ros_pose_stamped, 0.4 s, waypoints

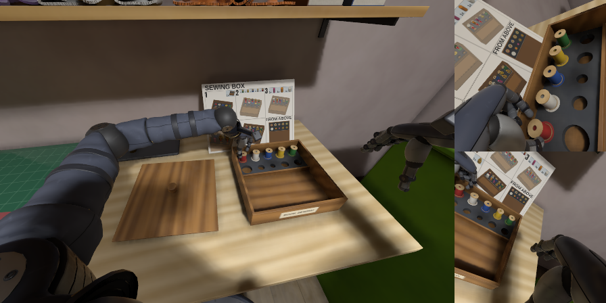R 494 -225 1036, 0 0 -100, 94 34 0, 96, tips 15 -12 123, 21 106 124, 4 106 125, -13 107 122, -28 104 102. L 611 131 868, 0 0 -100, -95 31 0, 20, tips 15 -23 125, 15 -71 125, 7 -43 74, -10 -40 66, -22 -40 58. Base. Head 20 42. Camera 129 28 1309, 70 25 -67, 34 -94 0
right_pose: {position: {x: 0.4944, y: -0.2252, z: 1.0363}, orientation: {x: -0.573, y: -0.819, z: 0.002, w: 0.000}}
right_gripper: {position: 0.0960}
right_thumb: {thumb_x: 0.0149, thumb_y: -0.0120, thumb_z: 0.1231}
right_index: {index_x: 0.0211, index_y: 0.1056, index_z: 0.1242}
right_middle: {middle_x: 0.0039, middle_y: 0.1063, middle_z: 0.1253}
right_ring: {ring_x: -0.0125, ring_y: 0.1067, ring_z: 0.1216}
right_little: {little_x: -0.0282, little_y: 0.1043, little_z: 0.1022}
left_pose: {position: {x: 0.6111, y: 0.1309, z: 0.8683}, orientation: {x: -0.588, y: 0.809, z: 0.002, w: 0.000}}
left_gripper: {position: 0.0197}
left_thumb: {thumb_x: 0.0151, thumb_y: -0.0225, thumb_z: 0.1245}
left_index: {index_x: 0.0154, index_y: -0.0713, index_z: 0.1251}
left_middle: {middle_x: 0.0066, middle_y: -0.0431, middle_z: 0.0735}
left_ring: {ring_x: -0.0100, ring_y: -0.0401, ring_z: 0.0659}
left_little: {little_x: -0.0217, little_y: -0.0396, little_z: 0.0584}
base: {forward: 0.0000, left: 0.0000, turn_left: 0.000}
head: {pan: 0.348, tilt: 0.731}

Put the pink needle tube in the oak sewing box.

right_pose: {position: {x: 0.4944, y: -0.2253, z: 1.0365}, orientation: {x: -0.573, y: -0.819, z: 0.002, w: 0.000}}
left_pose: {position: {x: 0.6103, y: 0.1317, z: 0.8931}, orientation: {x: -0.588, y: 0.809, z: 0.002, w: 0.000}}
left_gripper: {position: 0.0199}
left_thumb: {thumb_x: 0.0150, thumb_y: -0.0231, thumb_z: 0.1245}
left_index: {index_x: 0.0154, index_y: -0.0712, index_z: 0.1250}
left_middle: {middle_x: 0.0066, middle_y: -0.0432, middle_z: 0.0737}
left_ring: {ring_x: -0.0100, ring_y: -0.0401, ring_z: 0.0662}
left_little: {little_x: -0.0213, little_y: -0.0386, little_z: 0.0598}
head: {pan: 0.347, tilt: 0.733}
